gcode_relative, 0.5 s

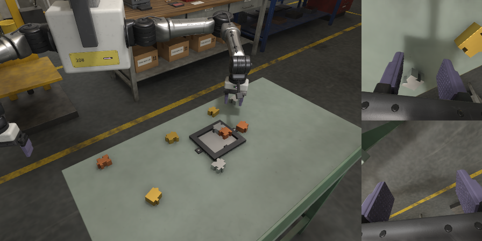R 529 -240 100, 0 0 -100, 0 -100 0, 94. L 323 591 67, 0 0 -100, -41 -91 0, 51. Base. Camera 1139 226 690, -75 12 -65, 16 99 0

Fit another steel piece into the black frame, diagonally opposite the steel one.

T2 G91 G1 X-66.5 Y33.5 Z-10.3 A-0.1 B-0.4 C-23.1 S51.3
